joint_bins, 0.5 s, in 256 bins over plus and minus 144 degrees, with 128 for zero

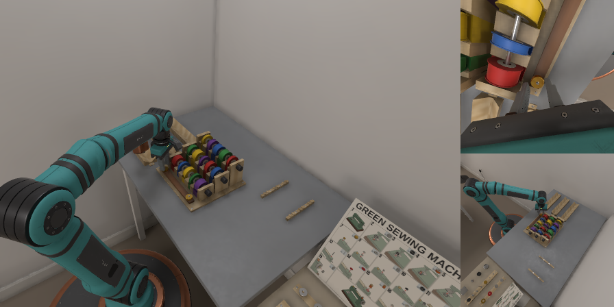R joints -61 -20 124 0 76 -87, 251 336 53, 1 1 -100, -54 -84 -1, 31. Camera 246 -585 811, 24 76 -61, 96 -26 6

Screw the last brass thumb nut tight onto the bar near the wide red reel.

128 128 129 128 127 86 73
